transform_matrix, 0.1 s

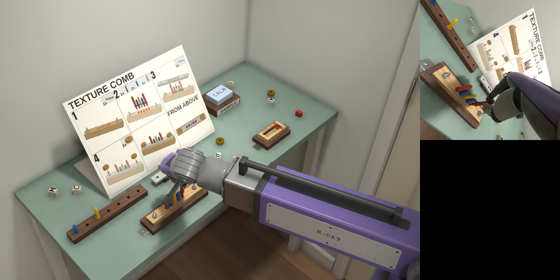R 676 -2 95, -6 -39 -92, 99 -16 0, 0, tips 15 40 122, 16 60 122, 7 33 75, -8 29 68, -17 31 60. Base. Camera 115 638 1030, 43 -59 -68, -81 -59 0
matrix: 0.151 0.986 -0.064 0.676 0.908 -0.164 -0.385 -0.002 -0.391 0.000 -0.920 0.095; gripper: 0.000; thumb: 0.015 0.040 0.122; index: 0.016 0.060 0.122; middle: 0.007 0.033 0.075; ring: -0.008 0.029 0.068; little: -0.017 0.031 0.060
base: 0.000 0.000 0.000

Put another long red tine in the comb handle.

matrix: 0.151 0.987 -0.064 0.676 0.908 -0.164 -0.385 -0.003 -0.390 0.000 -0.921 0.093; thumb: 0.016 0.047 0.119; index: 0.016 0.055 0.121; middle: 0.007 0.033 0.074; ring: -0.008 0.029 0.066; little: -0.016 0.031 0.062
